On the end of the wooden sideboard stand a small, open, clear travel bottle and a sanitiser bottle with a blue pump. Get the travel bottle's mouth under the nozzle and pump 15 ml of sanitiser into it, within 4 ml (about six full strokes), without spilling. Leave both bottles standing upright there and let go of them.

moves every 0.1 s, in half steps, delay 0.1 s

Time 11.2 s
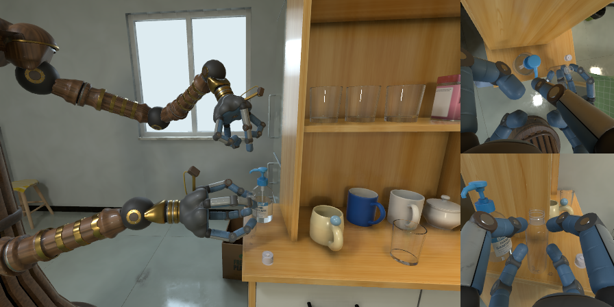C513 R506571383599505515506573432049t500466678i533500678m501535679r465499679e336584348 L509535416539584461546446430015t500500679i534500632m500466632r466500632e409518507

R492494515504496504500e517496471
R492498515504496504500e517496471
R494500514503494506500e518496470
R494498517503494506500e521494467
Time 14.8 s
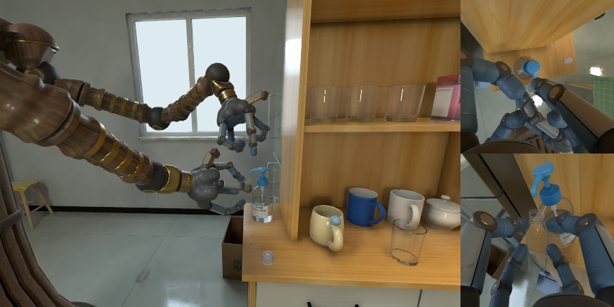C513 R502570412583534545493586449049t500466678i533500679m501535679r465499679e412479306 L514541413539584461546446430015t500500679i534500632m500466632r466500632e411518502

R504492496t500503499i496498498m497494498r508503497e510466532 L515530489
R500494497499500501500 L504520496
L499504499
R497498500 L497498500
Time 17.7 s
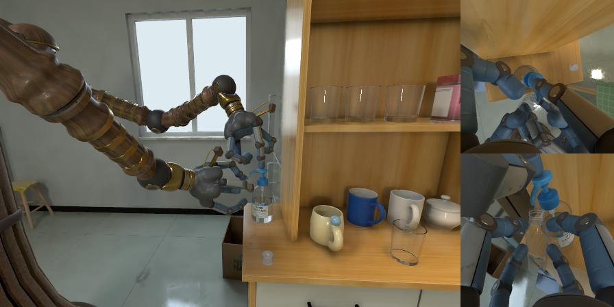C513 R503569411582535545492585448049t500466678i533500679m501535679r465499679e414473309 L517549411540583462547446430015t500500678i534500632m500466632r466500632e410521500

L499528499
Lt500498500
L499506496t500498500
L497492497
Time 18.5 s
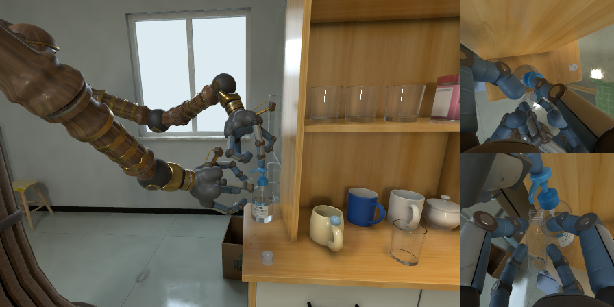C513 R504569411582535545492585448049t500466678i533500679m501535679r465499679e414473309 L518547411539584462547446430016t500501679i534500632m500466632r466500632e411520499

L497526500t500499500e497508494
L497534500e496510496
L499530499t500501500
hold
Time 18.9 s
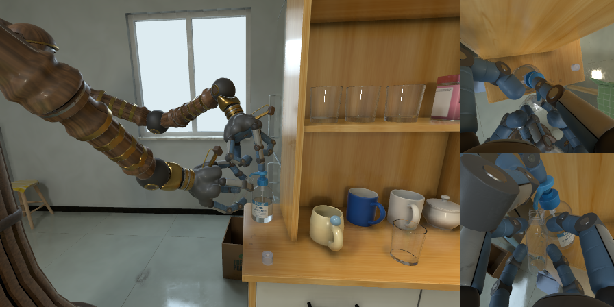C513 R503569411582535545492585448049t500466678i533500679m501535679r465499679e414473310 L517551412540583461547445431017t500502680i534500632m500466632r466500632e410522500

L499506496t500499499
L499492496t500497498
L499480496
L497480497t500497498
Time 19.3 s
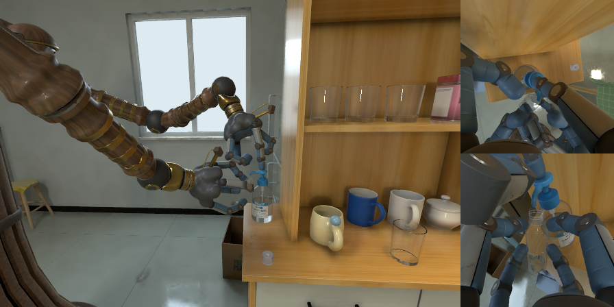C513 R503569411582535545492585448049t500466678i533500679m501535679r465499679e414474310 L517548411540583462547446430016t500502679i534500632m500466632r466500632e411521500

L499498499t500497498
L497516500t500499500e500502497
L496528501t500499500
L497532500t500499500
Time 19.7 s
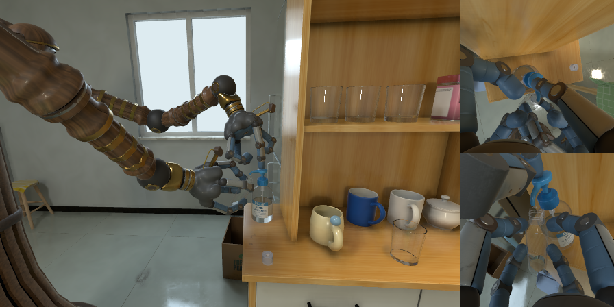C513 R503569411582535545492585448049t500466678i533500679m501535679r465499679e414473309 L517549412540583462547446430015t500500679i534500632m500466632r466500632e410521500

L499530499t500499500
hold
L499506496t500499499
L499492496t500501500
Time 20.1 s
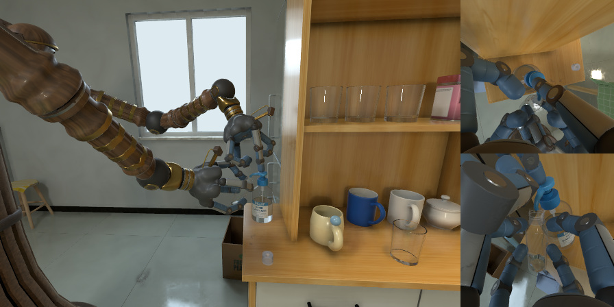C513 R503569412582535545492585448049t500466678i533500679m501535679r465499679e414474310 L517550412540583461547445431015t500501679i534500632m500466632r466500632e410522500

L499482496t500500499
L499480496t500499499
L497496497e504490496
L497516500e500500497
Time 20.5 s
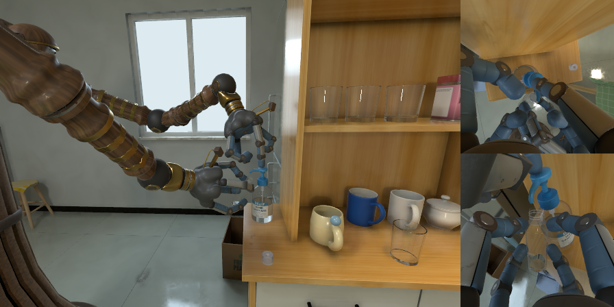C513 R504569411582535545492585448049t500466678i533500679m501535679r465499679e414473309 L517547411539584462547446430015t500500678i534500632m500466632r466500632e411520500

L497526500t500499500
L497534500
L499530499
hold
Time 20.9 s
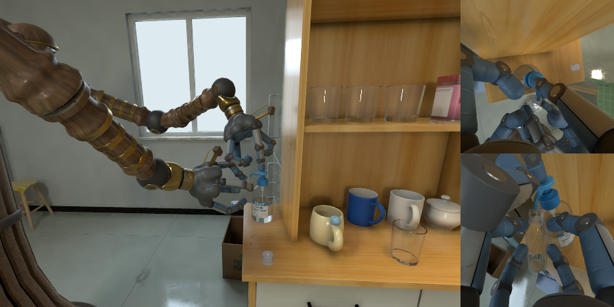C513 R503569412582535545492585448049t500466678i533500679m501535679r465499679e414473310 L517551412540583461547445431016t500501679i534500632m500466632r466500632e410522500

L500506497
L500492497
L499482499t500497499
L499480499
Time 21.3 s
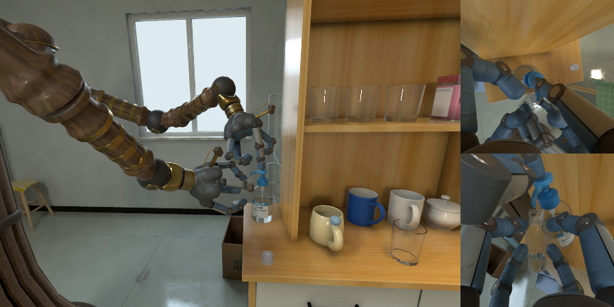C513 R503569411582535545492585448049t500466678i533500679m501535679r465499679e414474309 L517548411540583462547446430015t500500679i534500632m500466632r466500632e410521500

L499496499t500498499e506490497
L497516500t500500499
L496526501t500503501
L497534500t500501500
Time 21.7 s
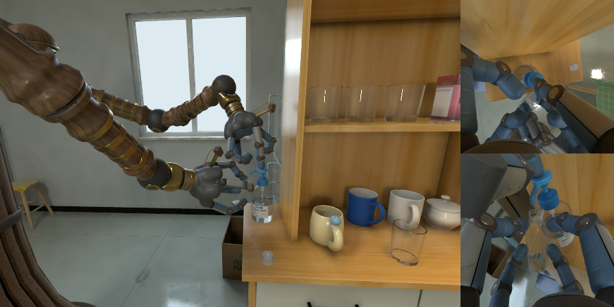C513 R503569411582535545492585448049t500466678i533500679m501535679r465499679e414473309 L517549412540583462547446430016t500501679i534500632m500466632r466500632e410521500

L499530499t500499499
L500524497t500498499
hold
Lt500497498
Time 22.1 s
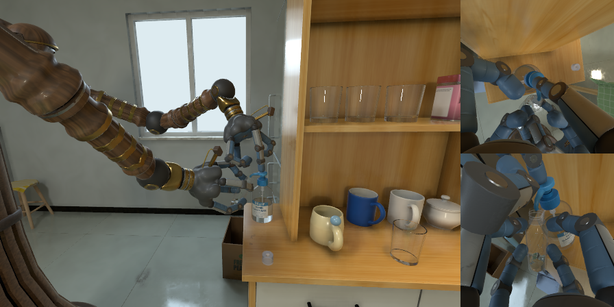C513 R503569411582535545492585448049t500466678i533500679m501535679r465499679e414474310 L517551412540583461546445431016t500502679i534500632m500466632r466500632e410522500

Lt500497498
Lt500496498
hold
hold
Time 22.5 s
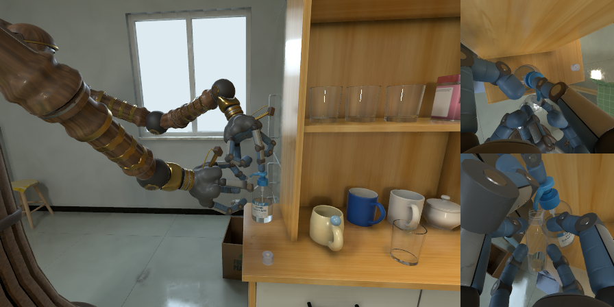C513 R503569411582535545492585448049t500466678i533500679m501535679r465499679e414474309 L517551412540583461546445431016t500501679i534500632m500466632r466500632e410522500

Lt500496498
hold
hold
hold
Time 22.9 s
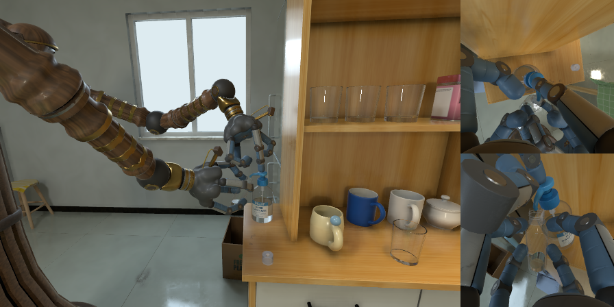C513 R503569411582535545492585448049t500466678i533500679m501535679r465499679e414474309 L517551412540583461546445431015t500501679i534500632m500466632r466500632e410522500

Lt500496498
hold
L499510499
L499496499t500496497
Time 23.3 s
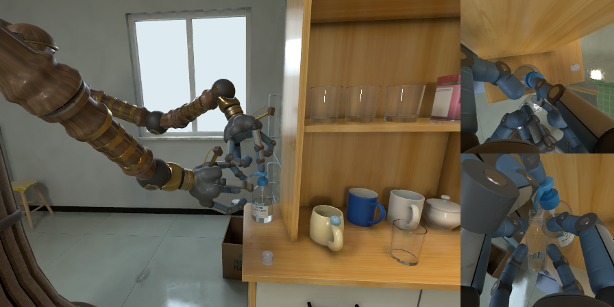C513 R503569411582535545492585448049t500466678i533500679m501535679r465499679e414474309 L517550412540583461547445431015t500500679i534500632m500466632r466500632e410522500

L500482497e510480496
L499474499
R496498490499504496500 L493474504
R495500480496506490500e498526491 L485478508t500499500
